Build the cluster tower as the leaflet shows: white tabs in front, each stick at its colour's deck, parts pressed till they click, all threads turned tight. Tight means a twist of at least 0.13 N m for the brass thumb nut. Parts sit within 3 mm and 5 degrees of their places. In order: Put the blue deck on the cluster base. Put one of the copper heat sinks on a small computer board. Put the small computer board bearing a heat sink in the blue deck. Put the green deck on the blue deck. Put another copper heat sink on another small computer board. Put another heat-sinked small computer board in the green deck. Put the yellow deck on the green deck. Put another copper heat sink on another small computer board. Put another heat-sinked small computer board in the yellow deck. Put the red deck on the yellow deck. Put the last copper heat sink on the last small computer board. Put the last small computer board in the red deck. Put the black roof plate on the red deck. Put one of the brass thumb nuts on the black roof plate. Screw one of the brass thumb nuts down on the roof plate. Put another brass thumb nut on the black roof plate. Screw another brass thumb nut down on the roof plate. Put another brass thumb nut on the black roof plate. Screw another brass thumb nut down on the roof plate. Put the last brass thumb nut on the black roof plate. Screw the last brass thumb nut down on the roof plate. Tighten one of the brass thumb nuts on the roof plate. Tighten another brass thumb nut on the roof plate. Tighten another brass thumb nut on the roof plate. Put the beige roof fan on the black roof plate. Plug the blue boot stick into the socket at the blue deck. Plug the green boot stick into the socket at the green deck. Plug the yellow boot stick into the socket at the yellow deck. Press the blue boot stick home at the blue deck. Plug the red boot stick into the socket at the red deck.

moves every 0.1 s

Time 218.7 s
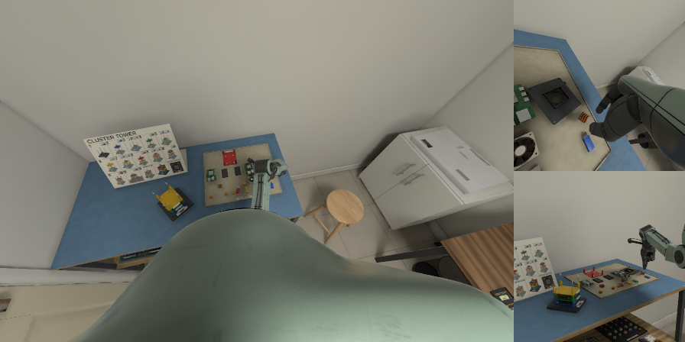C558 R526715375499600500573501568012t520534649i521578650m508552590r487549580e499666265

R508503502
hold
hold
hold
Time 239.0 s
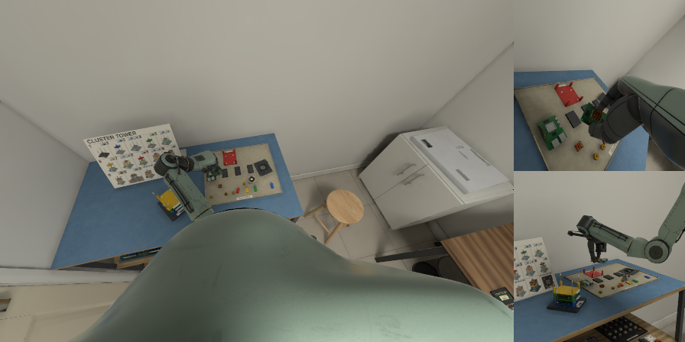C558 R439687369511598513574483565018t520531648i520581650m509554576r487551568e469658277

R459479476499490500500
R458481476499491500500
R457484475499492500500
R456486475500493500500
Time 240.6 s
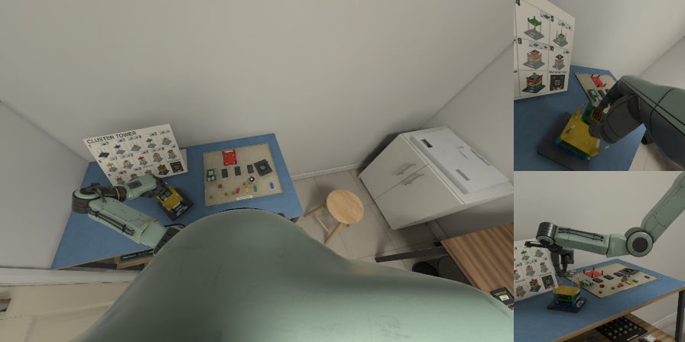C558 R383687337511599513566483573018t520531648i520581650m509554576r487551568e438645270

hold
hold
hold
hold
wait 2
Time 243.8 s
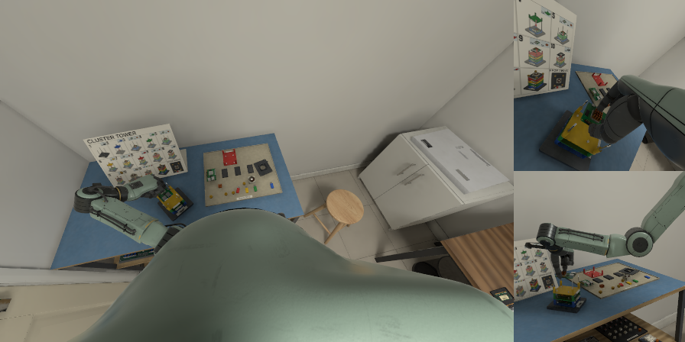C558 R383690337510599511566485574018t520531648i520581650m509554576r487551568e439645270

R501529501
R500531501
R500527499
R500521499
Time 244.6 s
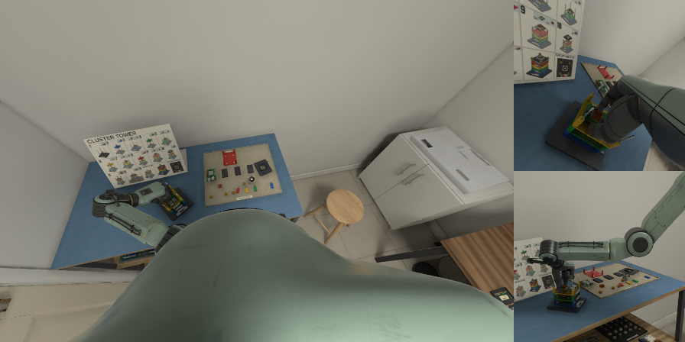C558 R383706337509599511566486574018t520531648i520581650m509554576r487551568e439645271

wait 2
R500502500
R501506500499500501500t503527492i504474492
R501511500498500502500t503529491i504472491
R501515500497500502500t503530491
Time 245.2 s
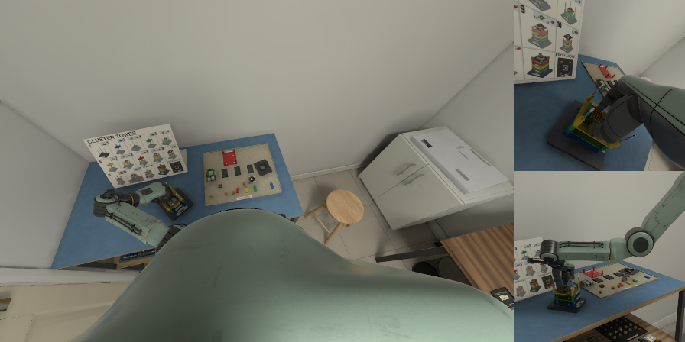C558 R383706338507599510567488573017t520532648i520581649m509554576r487551568e439645271

R501518500496499501500t502529491i505471491
R501519500
R501518500
R501514500498500499500
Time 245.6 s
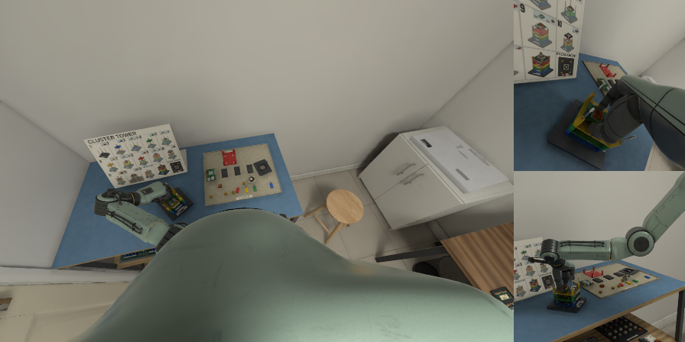C558 R382707338506599509567489574017t520532648i520581649m509554576r487551568e438645273

R501508499499500498500
R501503499500499498500
R501499499501499498500t502522494i503478494
R501499499501500499500t501508498i501492498
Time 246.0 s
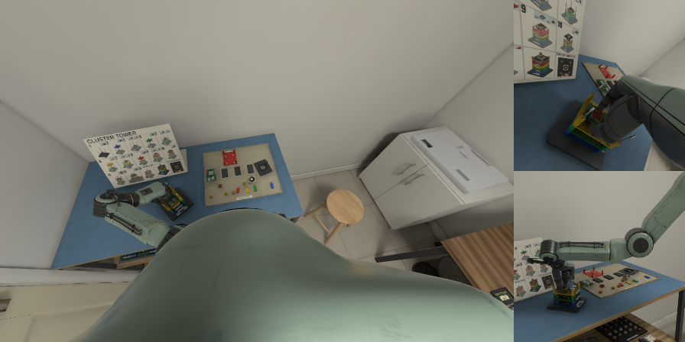C558 R383706337508599510566487574017t520532648i520581650m509554576r487551568e440646270

Rt500499500i500500499
hold
Rt500499500i500500499
Ri500501500
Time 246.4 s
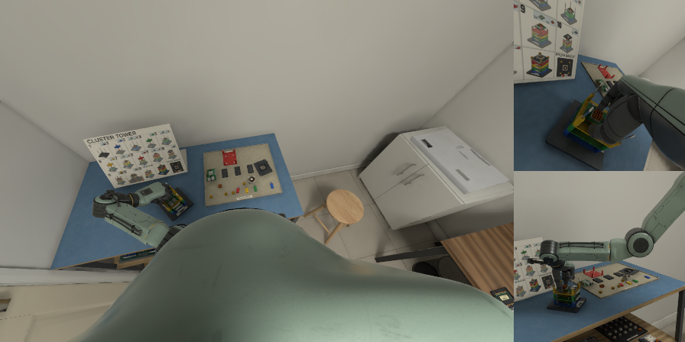C558 R383706337508599510566487574020t520529648i520583649m509554576r487551568e439646270

Rt500498500i500502501
Rt500497500i500503501
hold
R500500501i500503500
Ri500503500
Ri499503500
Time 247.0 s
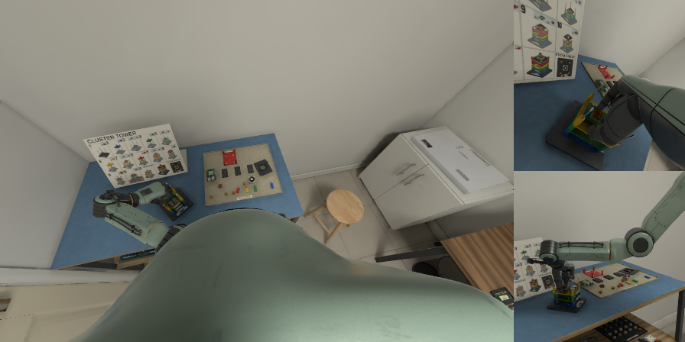C558 R383706337509599510566487574024t520527648i520585650m509554576r487551568e439646271

Ri499504500
R500498500
R500487500i500501500
R500474500t500499500i500498500m500499506r500498505
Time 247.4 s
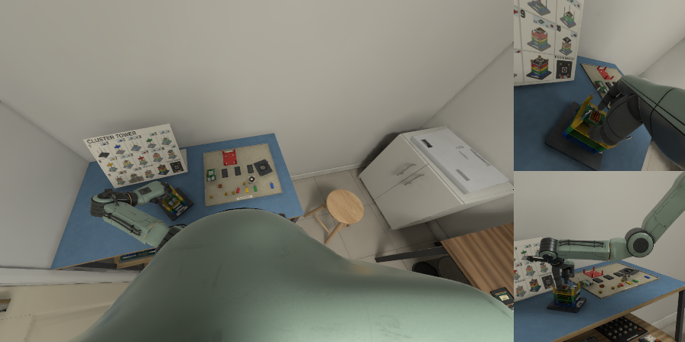C558 R383704337508599510566487574026t520526648i519588650m509554576r487551568e440646270

R500465500i500498500m500498509r500497508
R502462501m500498509r500497508
R507463507500499500500m499500507r500499506
R515468515500498501500t500497500i500503500m499501505r500500504
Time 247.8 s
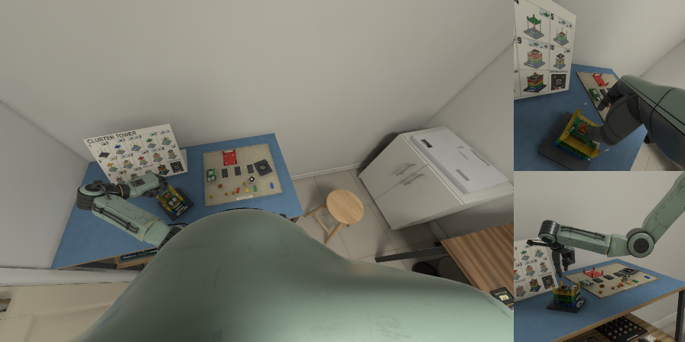C558 R385686339507599511565487574025t520526648i519587650m508552587r487548577e440646271

R524477525501498501500t500494500i500506500m500501502
R532485533501499502500t500491500i500509500m500501502
R535492537501502503500t500489500i500510500r500500501
R536499537502505503500t500489500i500511500m500500501
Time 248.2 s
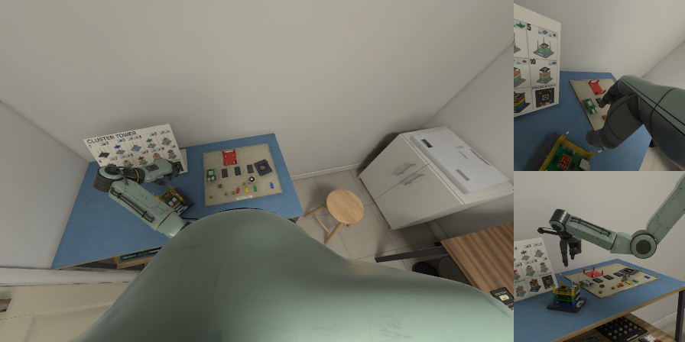C558 R398680354503599512567489574042t520515648i520598650m508553590r487548579e448649275

R534505537502508503500t500491500i500508500
R533510536502511502500
R532515535502514502500
R530518532501515502500
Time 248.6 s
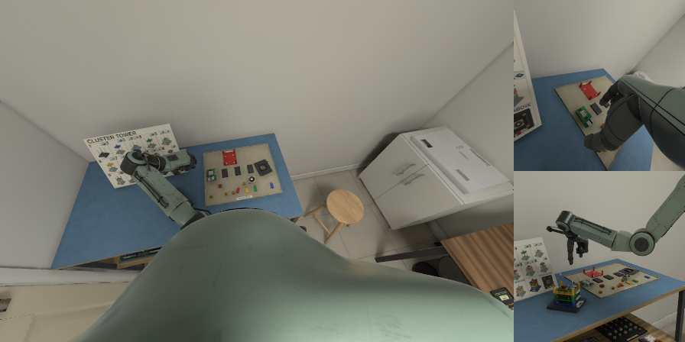C558 R413685369502599513579491560051t520508648i519604650m508553590r487548580e453649283

R525517526501514502500
R518514519502512502500
R510508510501507501500
hold
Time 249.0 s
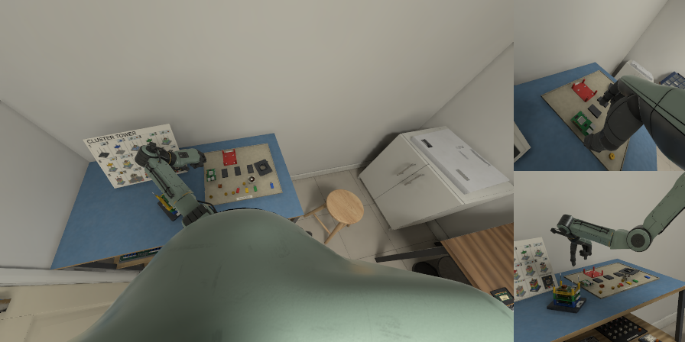C558 R419690376501599514587492548051t520508648i519604650m508552590r487548580e454647289

hold
hold
R500501500
R500505500e500506499
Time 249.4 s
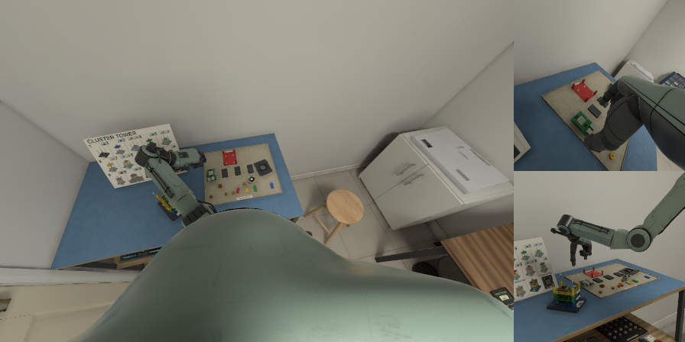C558 R419690376501599514587492548051t520508648i519604650m508552590r487548580e454647289

R500512500e500513499
R500520500e500519499
R500525500e500521499
R500525500e501522499
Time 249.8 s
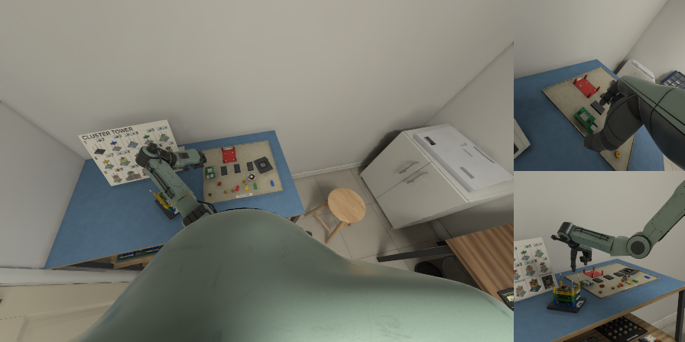C558 R419692376502599514587492548051t520508648i519604650m508552590r487548580e454646289

R500522500e500521499
R500520500e500521500
R500519500e500521500
R500514500e500521500
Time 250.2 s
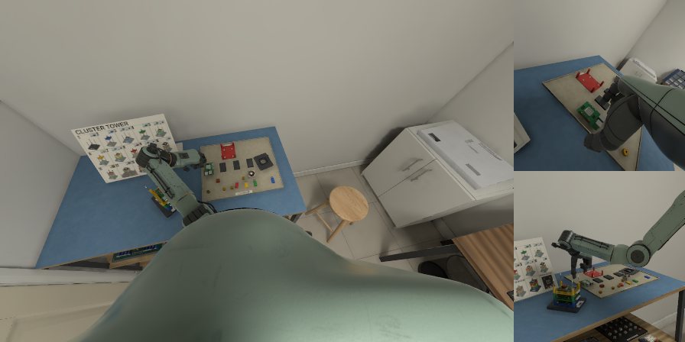C558 R419691376502599514587492549051t520508648i519604650m508552590r487548580e454646289

R500506500
hold
hold
hold
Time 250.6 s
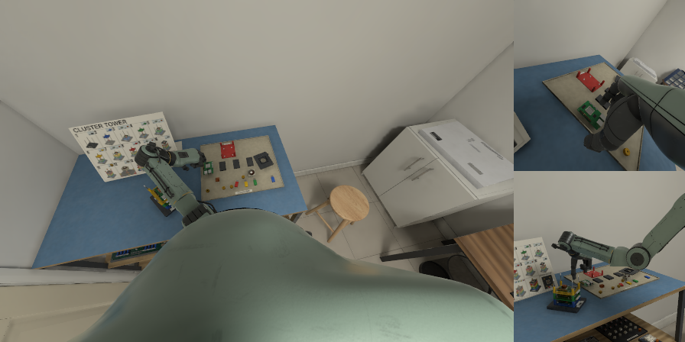C558 R419690376501599514587492549051t520508648i519604650m508552590r487548580e454647289

hold
R505501505501508500500
R509501511501516501500
R511500513501518501500
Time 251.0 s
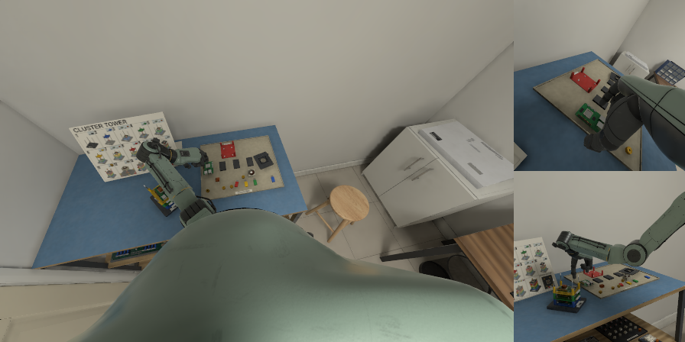C558 R422690379503599515594492534051t520508648i519604650m508552590r487548580e452644292

R512500513501519501500
R513500514501520501500
R514499516501519501500
R516500518500519501500
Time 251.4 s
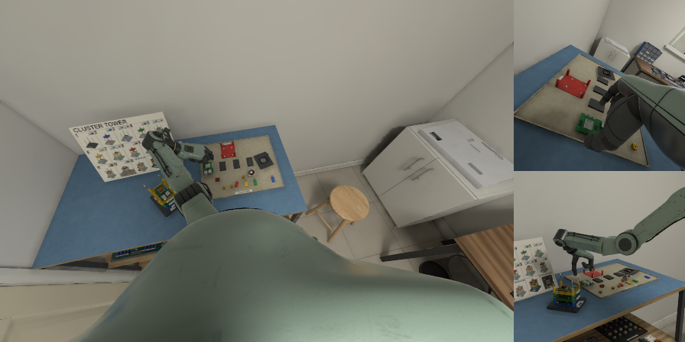C558 R428690386506599515600493506051t520508648i519604650m508552590r487548580e449634303

R518501520501518501500
R520501522501513501500
R520502521501509502500
R520502522502507502500
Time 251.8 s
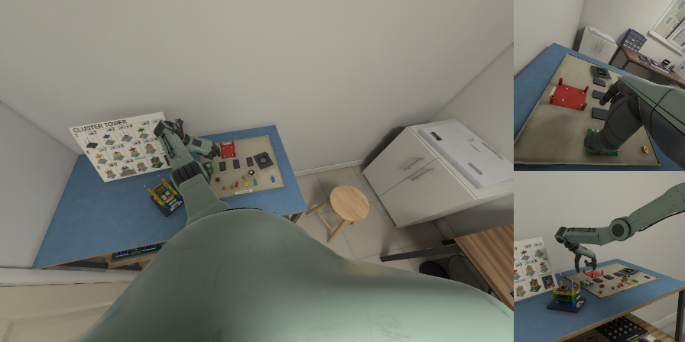C558 R437691395507598516599495486051t520508648i519604650m508552590r487548580e448621315

R524503526502501502500
R531505533502494502500
R531507533502488502500
R527506528502483502500
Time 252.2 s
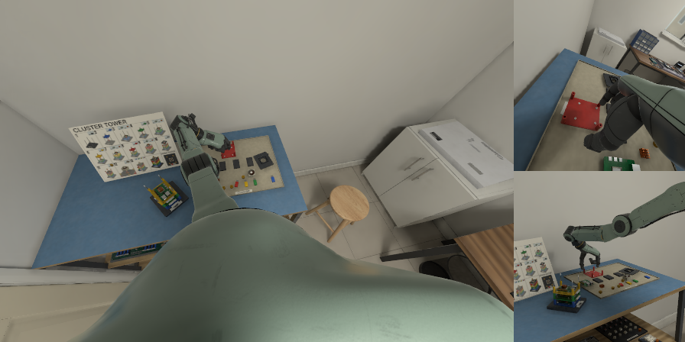C558 R449694408502598518600499497051t520508648i520604650m508552590r487548580e455618321

R522505522502481502500
R518505518503482501500
R511503512502487500500
R504502505
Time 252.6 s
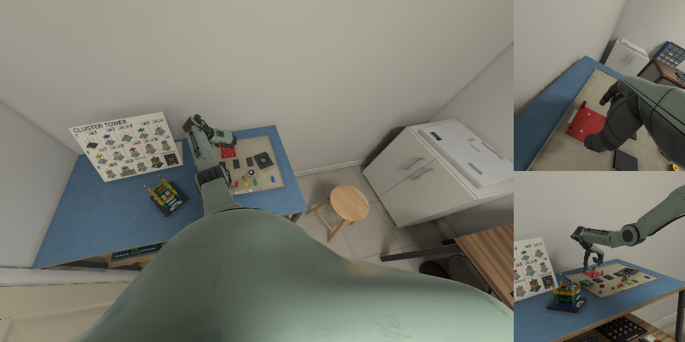C558 R455695416496598520598500519051t520508648i520604650m508552590r487548580e463629317

R501500501501499500500
hold
hold
hold
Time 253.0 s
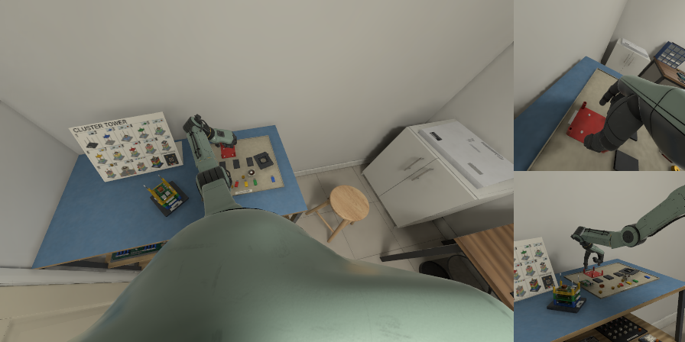C558 R455695416496598520598500519051t520508648i520604650m508552590r487548580e464630317

hold
R500510499
R500519499
R500519499
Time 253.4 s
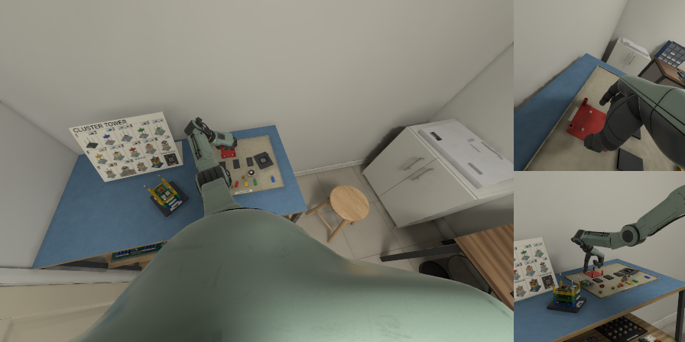C558 R455701415496598520598500519051t520508648i520604650m508552590r487548580e464630317

R500515500
R500513500
R500511500
R500507500
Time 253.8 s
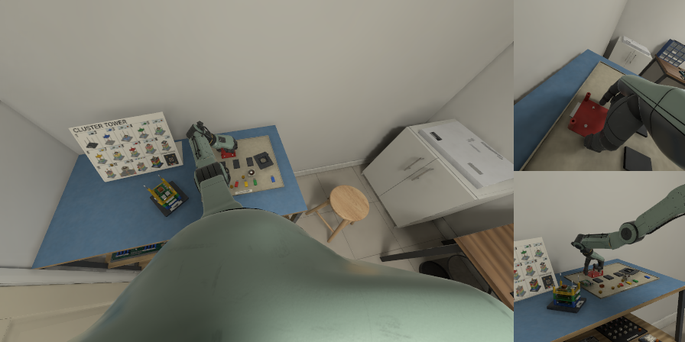C558 R455706415496598520598500519051t520508648i520604650m508552590r487548580e463627319

hold
hold
Rt500504500i500497500
Rt500508500i500494500
Ri500494500
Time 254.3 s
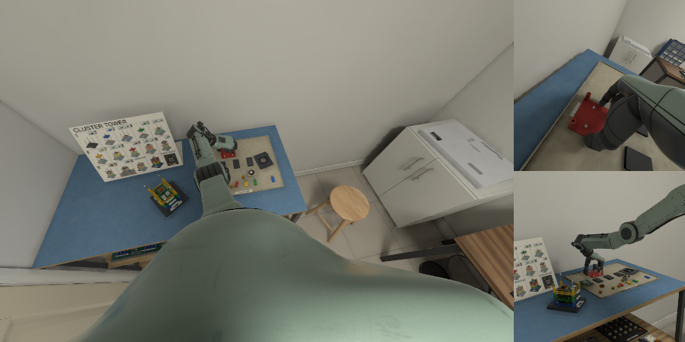C558 R455706415496598520598500519045t520512648i519601650m508552590r487548580e463627319

Rt500506500i500494500
Rt500505500i500495500
Rt500504500i500495500
Rt500499500i500495500
Rt500504500m500500499r500500499
Rt500511499i501489499m500500496r500500497
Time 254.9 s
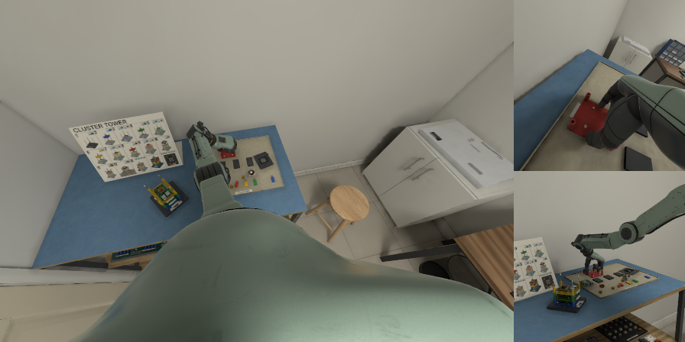C558 R455706415496598521598500519040t520515648i519596650m508553589r487548579e463627319

Rt501517499i502485499r500500496
Rm500500496r500500496
Rm500500496r500500497
Rm500500496r500500497
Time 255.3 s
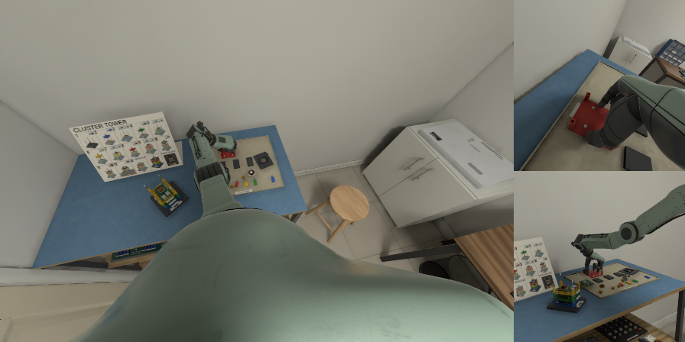C558 R455706415496598520598500519039t520516649i520596650m508553583r487548574e463627319

Rm500500496r500500497
Rm500500496r500501497
R500500501m500500496r500501497
R500493500
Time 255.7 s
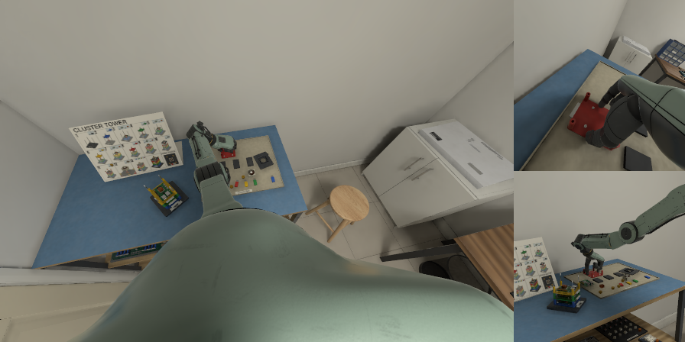C558 R455706415496598520598500519039t520516649i520596650m508553578r487549570e463627319

R500484500i501484498m500501497r500501497
R500478499
R500475499
R500477500r500502499
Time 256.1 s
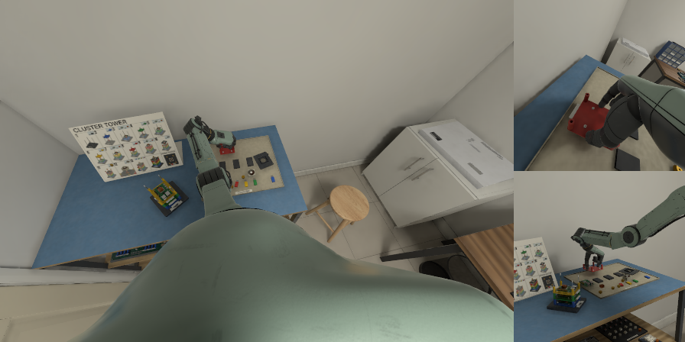C558 R455696415496598521598500519040t520516649i520596650m508554576r487550568e464631316

R500483500
R500491500
hold
R500499500
hold
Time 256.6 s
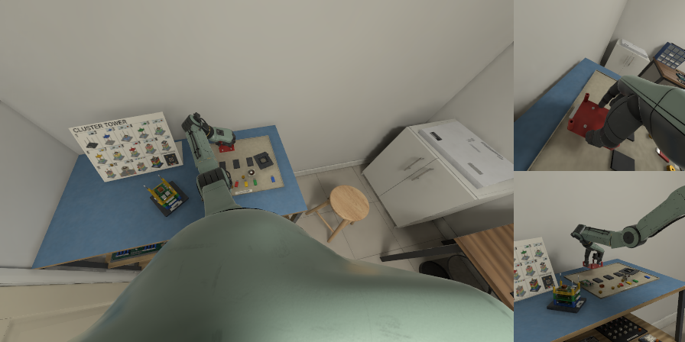C558 R455692415496598520598500519040t520516649i520596650m508554576r487552567e464631316

hold
R501496500e500497500
R501489500e500490500
R500481500e500483500
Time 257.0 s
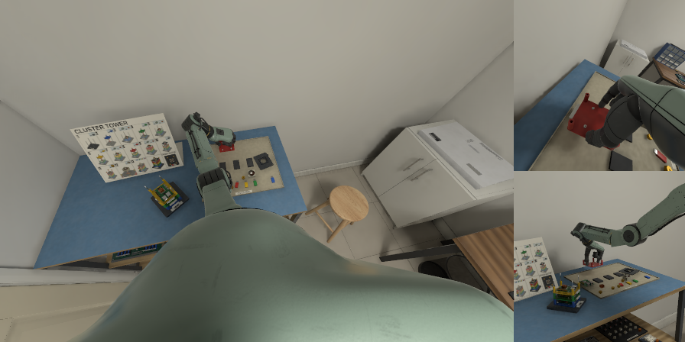C558 R455692415496598520598500519040t520516649i520596650m508554576r487552567e464632315

R500476499e500481499
R500475499e500480499
R500478500e500479500
R500479501e500479500
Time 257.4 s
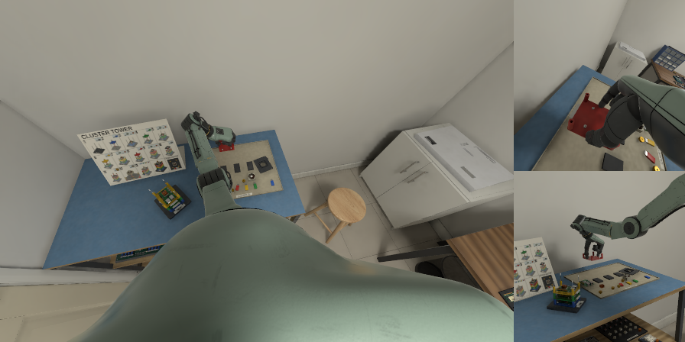C558 R455690415496598520598500519040t520516649i520596650m508554576r487552567e464633316

R500480500e500480500
R500480500e500480500
R500481500e500480500
R500481500e500480500
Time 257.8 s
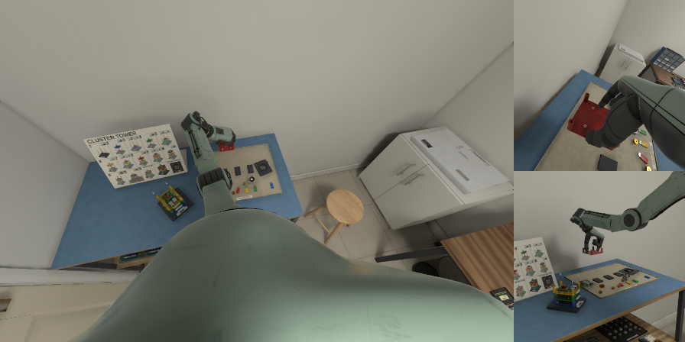C558 R455690415496598520598500519040t520516649i520596650m508554576r487552567e464632316

R500482500e500480500
R500487500e500480500
hold
hold
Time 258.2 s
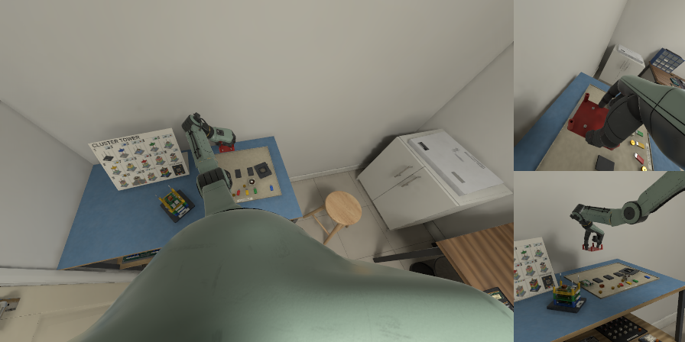C558 R455693415496598520598500519040t520516649i520596650m508554576r487552567e464631316

hold
hold
hold
R496497495500493500500
